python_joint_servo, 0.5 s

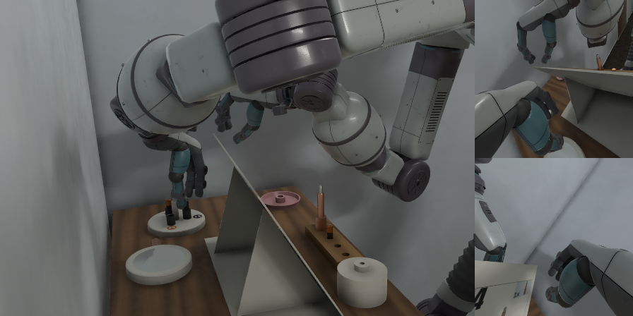R joints 28 5 -41 132 -59 -99 44, 566 -83 261, 47 -34 -82, 70 -43 58, 23, tips 21 36 154, 33 80 154, 9 80 154. L joints 104 43 -104 97 118 -51 -63, 645 82 163, -1 0 -100, 18 98 0, 44, tips 21 -26 153, 34 -90 154, 9 -90 155. Torso joints 509. Base. Camera 386 1075 551, 14 -95 -29, -99 -13 -6
right.servo_j([0.487, 0.095, -0.723, 2.309, -1.035, -1.719, 0.761])
right.gripper.move(0.023)
right.move_thumb(0.021, 0.036, 0.154)
right.move_index(0.033, 0.080, 0.154)
right.move_middle(0.009, 0.080, 0.154)
left.servo_j([1.811, 0.758, -1.815, 1.689, 2.065, -0.887, -1.092])
left.gripper.move(0.044)
left.move_thumb(0.021, -0.026, 0.153)
left.move_index(0.034, -0.090, 0.154)
left.move_middle(0.009, -0.090, 0.155)
torso.move(0.509)
base.move(0.000, 0.000, 0.000)

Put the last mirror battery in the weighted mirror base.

right.servo_j([0.261, 0.124, -0.817, 2.453, -0.873, -1.760, 0.719])
right.move_index(0.034, 0.080, 0.155)
right.move_middle(0.009, 0.080, 0.155)
left.servo_j([1.810, 0.758, -1.816, 1.687, 2.065, -0.887, -1.093])
left.gripper.move(0.045)
left.move_thumb(0.021, -0.025, 0.153)
left.move_middle(0.009, -0.090, 0.154)
